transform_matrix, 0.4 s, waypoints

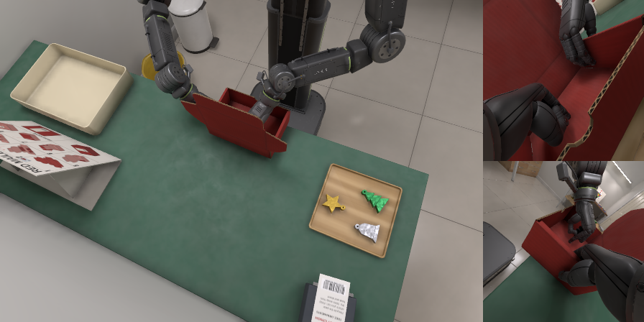R 403 -119 31, 0 0 -100, -1 100 0, 3, tips 13 47 101, 18 63 105, 4 63 104, -10 63 102, -23 70 92. L 390 23 13, 14 -6 -99, -91 38 -15, 0, tips 18 -37 68, 14 -42 105, 5 -36 62, -8 -34 55, -19 -32 50. Base. Camera 778 244 869, -29 -22 -93, -40 91 -9
right matrix: -1.000 -0.013 0.000 0.403 -0.013 1.000 0.002 -0.119 0.000 0.002 -1.000 0.031; gripper: 0.003; thumb: 0.013 0.047 0.101; index: 0.018 0.063 0.105; middle: 0.004 0.063 0.104; ring: -0.010 0.063 0.102; little: -0.023 0.070 0.092
left matrix: -0.384 -0.913 0.137 0.390 -0.924 0.379 -0.057 0.023 0.000 -0.148 -0.989 0.013; gripper: 0.000; thumb: 0.018 -0.037 0.068; index: 0.014 -0.042 0.105; middle: 0.005 -0.036 0.062; ring: -0.008 -0.034 0.055; little: -0.019 -0.032 0.050
base: 0.000 0.000 0.000

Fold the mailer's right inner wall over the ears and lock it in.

right matrix: -1.000 -0.014 0.000 0.403 -0.014 1.000 0.005 -0.114 0.000 0.005 -1.000 0.032; gripper: 0.000; thumb: 0.021 0.082 0.074; index: 0.017 0.046 0.101; middle: 0.004 0.053 0.102; ring: -0.011 0.060 0.102
left matrix: -0.387 -0.913 0.131 0.391 -0.922 0.384 -0.054 0.024 -0.001 -0.142 -0.990 0.033; thumb: 0.018 -0.037 0.069; index: 0.012 -0.055 0.107
